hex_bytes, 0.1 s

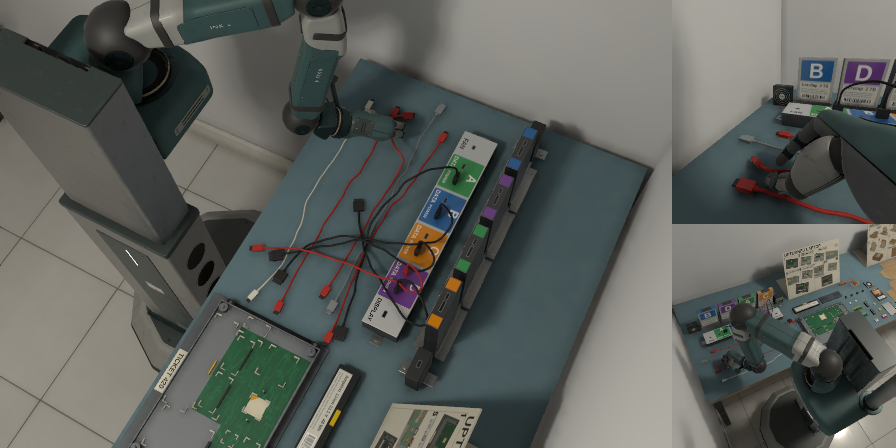R 26 1406 943, 44 74 52, 84 -14 -52, 4, tips 15 33 125, 15 61 125, 7 43 74. Base. Camera 1431, -7 89 45, 100 7 0

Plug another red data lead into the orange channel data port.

800800800800800800FF28018137FF8027EF7FF800800800800800800
